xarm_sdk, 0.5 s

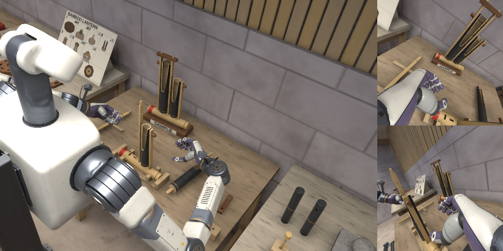R 516 -80 200, -28 83 -48, 86 44 25, 56, tips 15 11 124, 21 82 126, 4 83 125, -12 83 122, -28 85 110. L 496 241 183, 29 -82 -49, -82 -48 30, 24, tips 15 -28 123, 21 -66 125, 4 -67 125, -12 -69 122, -28 -71 109. Base. Camera -249 -607 1133, 64 41 -65, 61 -79 10
right.set_servo_cartesian([516.4, -80.5, 200.1, 152.5, -56.9, 140.4])
right.set_gripper_position(497)
right.move_thumb(14.6, 11.2, 124.2)
right.move_index(21.2, 82.2, 125.5)
right.move_middle(3.7, 82.6, 124.9)
right.move_ring(-12.5, 82.6, 122.0)
right.move_little(-27.7, 85.0, 109.6)
left.set_servo_cartesian([495.9, 241.1, 182.5, 148.6, -54.6, -33.3])
left.set_gripper_position(211)
left.move_thumb(15.3, -27.7, 123.5)
left.move_index(20.9, -65.8, 124.6)
left.move_middle(3.9, -67.2, 124.9)
left.move_ring(-12.3, -68.6, 121.8)
left.move_little(-27.8, -70.6, 109.4)
base.move(0.0, 0.0, 0.0)

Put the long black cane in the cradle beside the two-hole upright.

right.set_servo_cartesian([540.6, -87.3, 170.6, 159.7, -39.6, 148.2])
right.set_gripper_position(496)
right.move_thumb(14.6, 11.6, 124.2)
right.move_index(21.2, 81.8, 125.5)
right.move_middle(3.7, 82.2, 124.8)
right.move_ring(-12.5, 82.8, 122.0)
left.set_servo_cartesian([511.4, 289.8, 153.4, 156.6, -36.5, -26.3])
left.set_gripper_position(240)
left.move_thumb(15.3, -25.9, 124.5)
left.move_index(21.0, -67.8, 125.7)
left.move_middle(3.9, -68.3, 125.0)
left.move_ring(-12.3, -68.5, 121.9)
left.move_little(-27.8, -70.8, 109.4)
base.move(0.0, -0.1, 0.0)
